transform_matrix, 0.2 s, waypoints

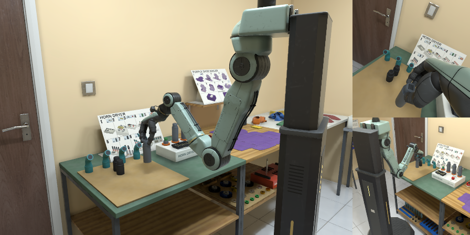R 616 -40 190, 8 21 -97, 96 -29 2, 25, tips 19 33 149, 31 76 150, 9 78 152, -13 51 69. Base. Camera -232 968 584, 54 -82 -21, -84 -55 -2
matrix: 0.281 0.956 0.085 0.616 0.932 -0.293 0.215 -0.040 0.230 0.019 -0.973 0.190; gripper: 0.025; thumb: 0.019 0.033 0.149; index: 0.031 0.076 0.150; middle: 0.009 0.078 0.152; ring: -0.013 0.051 0.069
base: 0.000 0.000 0.000

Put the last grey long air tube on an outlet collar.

matrix: 0.285 0.955 0.089 0.629 0.932 -0.297 0.206 -0.091 0.223 0.024 -0.974 0.200; gripper: 0.010; thumb: 0.023 0.064 0.138; index: 0.029 0.062 0.145; middle: 0.007 0.058 0.142; ring: -0.013 0.051 0.068
